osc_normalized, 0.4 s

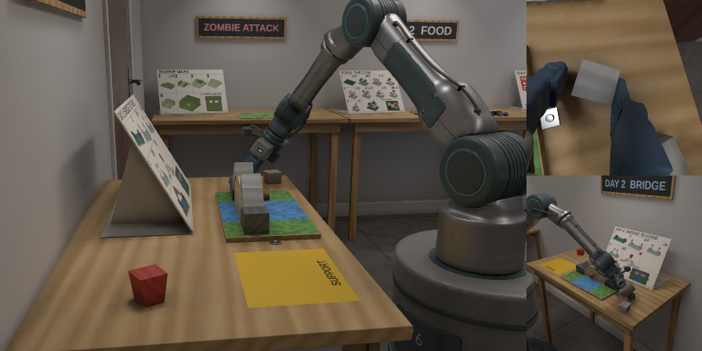R 120 -729 22, 37 -44 -82, -77 -64 0, 59. Camera 851 572 385, -51 -83 -23, -85 52 1

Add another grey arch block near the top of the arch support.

[0.003, 0.003, -0.003, 0.000, 0.000, 0.000, 0.20]
